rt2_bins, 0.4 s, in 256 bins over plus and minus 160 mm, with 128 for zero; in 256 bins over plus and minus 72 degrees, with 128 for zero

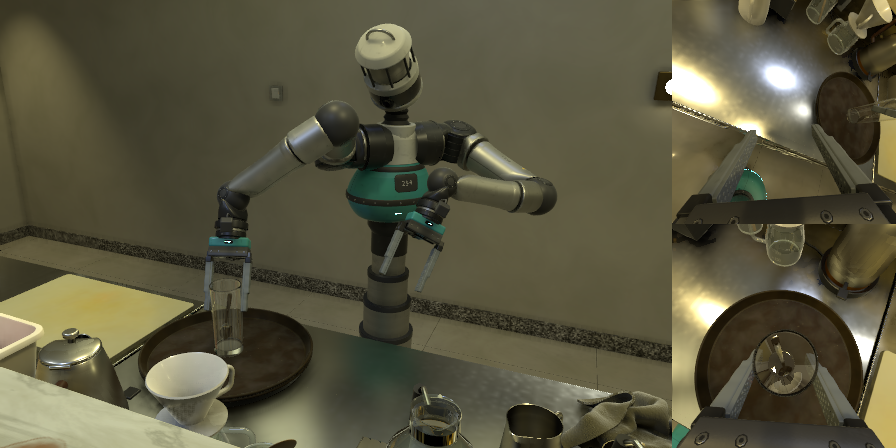R 276 -509 126, 45 -20 -87, -39 -92 1, 62. L 349 -148 163, 26 -54 -80, -28 -84 47, 77. Camera 1293 -671 629, -89 35 -31, 36 93 1

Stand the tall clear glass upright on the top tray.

0 128 128 121 128 128 128 75 128 128 128 128 128 128 8
